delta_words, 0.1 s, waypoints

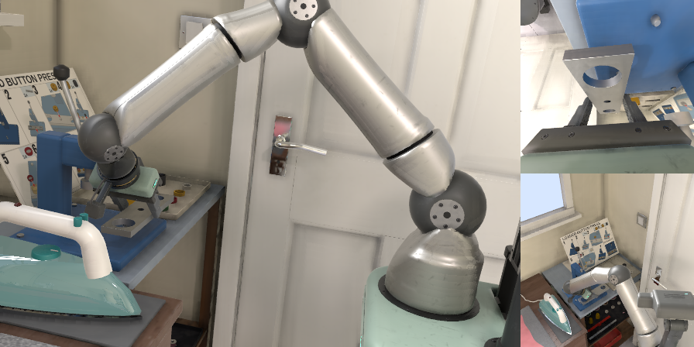R -192 366 953, 14 74 66, -98 0 20, 56. Base. Camera 445, 3 28 96, 99 -11 0

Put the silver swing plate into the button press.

R left 10 up 2 near 6 ccw 1 close 10 B500500500
